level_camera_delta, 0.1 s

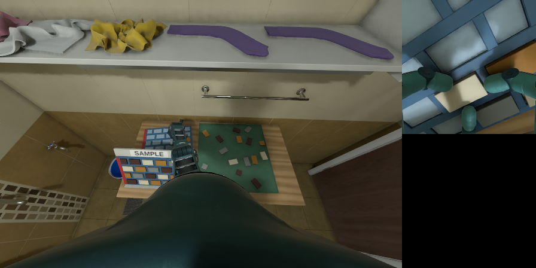R -167 846 489, 4 100 -1, 57 -3 -82, 42, tips 0 -30 136, 25 14 136, -26 15 136. Base. Head 0 57. Camera 863, 0 84 54, 100 0 0

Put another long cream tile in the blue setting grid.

R503489499499499500505t500498500i502501501m498501500 B500500500 E501500
